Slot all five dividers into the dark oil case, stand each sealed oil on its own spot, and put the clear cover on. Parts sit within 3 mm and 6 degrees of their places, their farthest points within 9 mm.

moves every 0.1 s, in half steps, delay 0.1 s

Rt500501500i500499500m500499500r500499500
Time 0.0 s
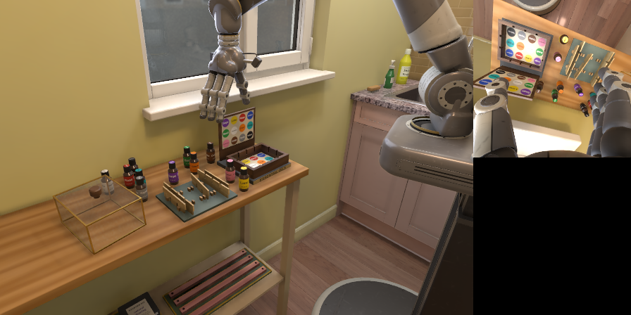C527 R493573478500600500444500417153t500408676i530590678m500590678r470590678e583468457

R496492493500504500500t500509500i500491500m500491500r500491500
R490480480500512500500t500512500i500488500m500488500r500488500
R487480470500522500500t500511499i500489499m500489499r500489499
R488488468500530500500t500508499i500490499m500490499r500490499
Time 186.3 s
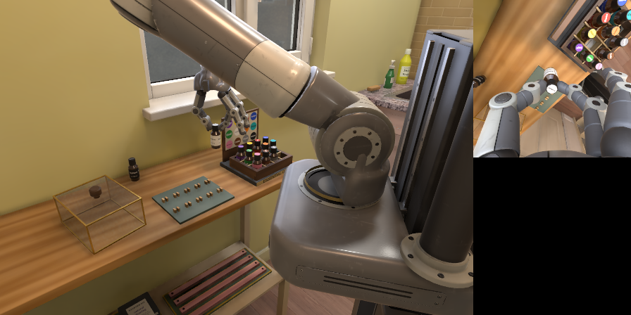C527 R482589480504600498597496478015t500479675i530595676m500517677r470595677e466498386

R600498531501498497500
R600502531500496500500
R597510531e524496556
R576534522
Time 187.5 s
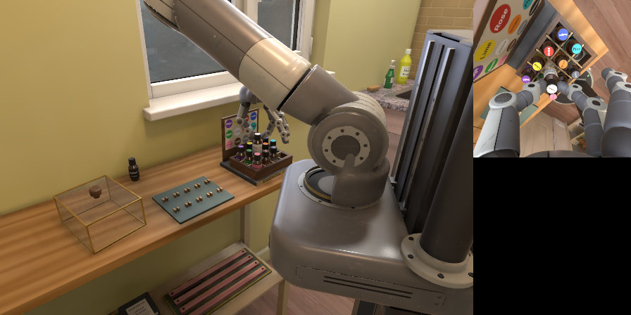C527 R516601490504600499598495480015t500479675i530594676m500517677r470595677e473499407

R500506500
R500512500499500498500
R498522501
R498532501
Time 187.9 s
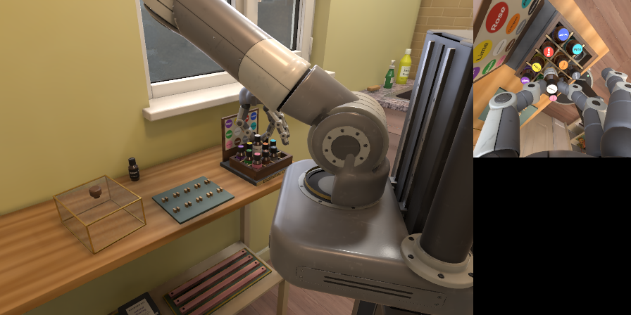C527 R516603491505600498598495481015t500479675i530595676m500517677r470595677e473500408

R500538500
R502538499
R500528500
R500518500
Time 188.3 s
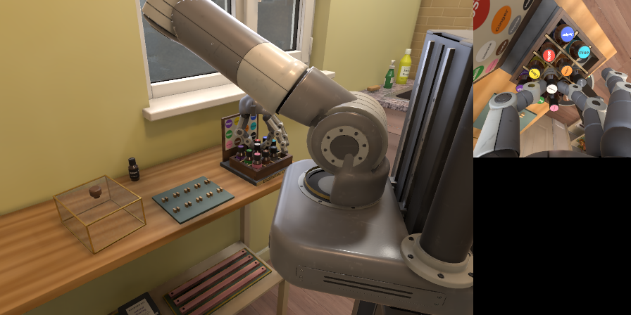C527 R516610491505600498598494480015t500479675i530595676m500517677r470595677e471504410

hold
hold
R499500498
hold
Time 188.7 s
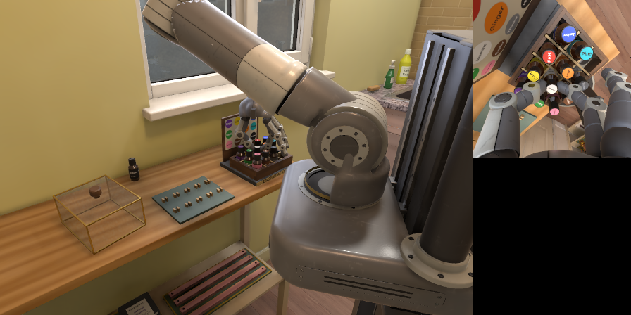C527 R516613491505600498598494480015t500479675i530595676m500517677r470595677e471505411

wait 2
Rt500509497m500486495
R500502500t500499500m500499500
Rt500498500m500501500
Rt500497500m500502500
Rm500503500
Rt500498500m500502500
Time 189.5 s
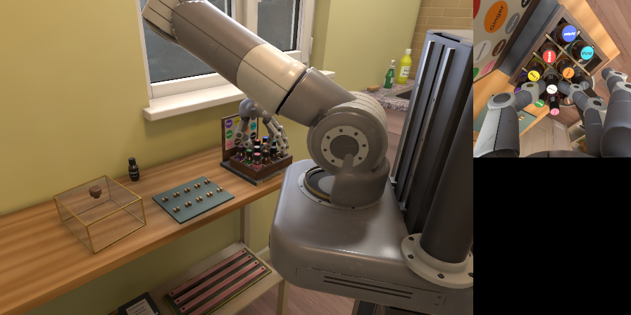C527 R516613490505600498598495480020t500476675i530594676m500520677r470595677e471505411

hold
Rt500500499
Rt500501500
hold
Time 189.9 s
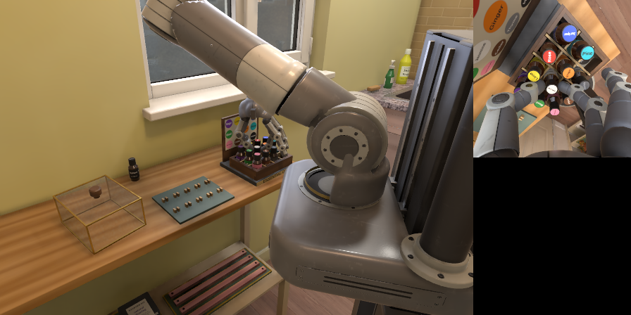C527 R516613490505600498598494480022t500476675i530594676m500521677r470595677e471506411

hold
Rm500501500
R500492500
R500474500
